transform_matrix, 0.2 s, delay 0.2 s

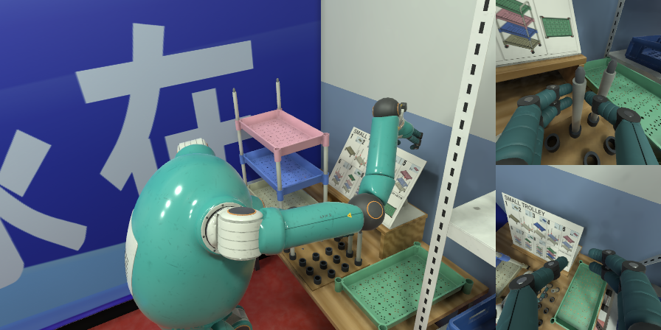R 701 -7 1123, 63 32 -71, 55 -83 11, 31, tips 0 -25 145, 12 23 146, -12 24 147. L 589 116 705, 85 -41 -34, -43 -90 1, 16, tips 0 17 146, 12 -16 146, -12 -16 147. Base. Camera -77 -849 1660, 24 85 -48, 94 -32 -10
right matrix: 0.554 0.545 0.629 0.701 0.453 -0.831 0.321 -0.007 0.698 0.108 -0.708 1.123; gripper: 0.031; thumb: 0.000 -0.025 0.145; index: 0.012 0.023 0.146; middle: -0.012 0.024 0.147
left matrix: 0.308 -0.427 0.850 0.589 -0.133 -0.904 -0.406 0.116 0.942 0.012 -0.335 0.705; gripper: 0.016; thumb: 0.000 0.017 0.146; index: 0.012 -0.016 0.146; middle: -0.012 -0.016 0.147
base: 0.000 0.000 0.000

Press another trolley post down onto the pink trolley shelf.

right index: 0.012 0.023 0.145
left matrix: 0.308 -0.427 0.850 0.588 -0.133 -0.904 -0.406 0.116 0.942 0.012 -0.335 0.705; gripper: 0.000; thumb: 0.000 0.005 0.141; index: 0.012 -0.008 0.143; middle: -0.012 -0.006 0.143
